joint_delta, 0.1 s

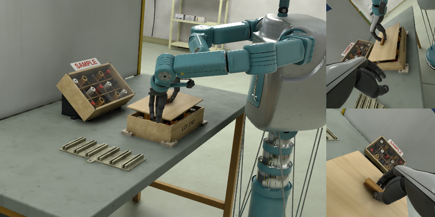R joints 89 -10 -96 80 46 -107 117, 490 63 125, 7 -8 -99, 86 -49 10, 13, tips 15 34 124, 23 62 125, 6 63 125. L joints 99 55 -105 72 132 -62 -73, 541 322 132, 0 0 -100, -26 97 0, 19, tips 15 -30 124, 24 -64 126, 6 -64 125. Torso joints 309. Base. Camera 613 1779 628, -6 -95 -30, -100 4 8

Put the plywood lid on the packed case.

R499500498502496501505487t502521492i499489496m500492496 L500501500501500500500501t500500500i500500500m500500500 B500500500
